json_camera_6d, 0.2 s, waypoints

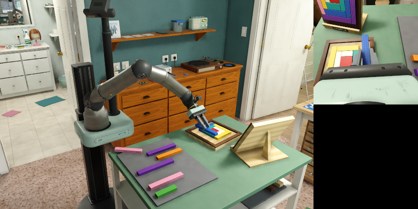R 279 124 1439, 49 81 -30, -78 26 -57, 23. Base. Camera 783, -2 -92 -40
{"arm": {"position": [0.279, 0.124, 1.439], "rotation": [0.389, -0.519, -0.761, -0.777, 0.259, -0.573], "gripper": 0.023}, "base": [0.000, 0.000, 0.000]}

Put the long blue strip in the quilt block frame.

{"arm": {"position": [0.286, 0.131, 1.464], "rotation": [0.380, -0.517, -0.767, -0.789, 0.252, -0.560], "gripper": 0.012}, "base": [0.000, 0.000, 0.000]}
